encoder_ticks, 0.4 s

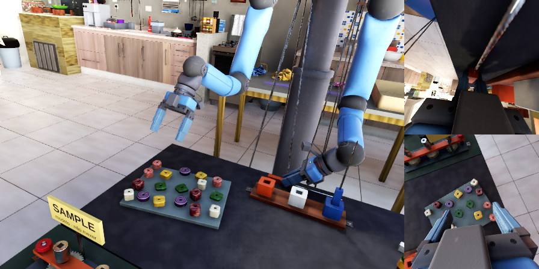R joints 0 17 99 0 -81 0, 651 -215 188, 58 0 -82, 0 -100 0, 94. L joints 10 -9 95 45 -88 86, 391 110 18, 11 -70 -71, 99 15 0, 17. Torso joints 698. Base. Camera 1190 279 536, -75 -50 -43, -58 81 6
2048,2239,3175,2050,1131,2049,94,2163,1941,3126,2561,1050,3025,17,698,0,0,2048

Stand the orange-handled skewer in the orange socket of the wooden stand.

2048,2239,3175,2050,1131,2049,94,2162,1939,3147,2561,1038,3038,0,698,0,0,2048
